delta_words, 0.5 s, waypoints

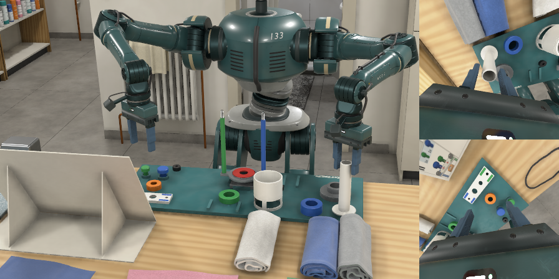R -217 720 1636, 1 100 0, -66 1 75, 73. L 321 735 1471, 0 100 0, -70 0 71, 42. Base. Camera 886, -2 40 92, 100 4 0

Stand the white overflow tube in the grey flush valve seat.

R right 0 L up 3 tipaway 0 close 42 B499500500
